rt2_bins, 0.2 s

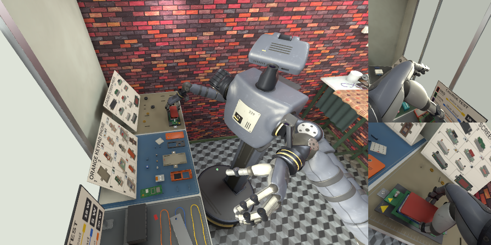R 189 -539 912, 0 -1 -100, 91 -41 1, 51, tips 14 10 124, 24 75 125, 6 76 125, -10 42 57, -22 42 51. L 483 245 1409, 80 -46 -38, -58 -73 -35, 96, tips 15 12 123, 21 -106 124, 4 -106 125, -13 -107 122, -28 -104 102. Base. Camera 678 314 1805, -40 -57 -72, -83 56 1

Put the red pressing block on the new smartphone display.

0 128 128 127 128 128 128 159 128 128 128 128 128 128 128 128 128 128 128 128 128 128 128 128 128 128 128 128 128 0 128 128 128 128 128 128 128 128 128 128 128 128 128 128 128 128 128 128
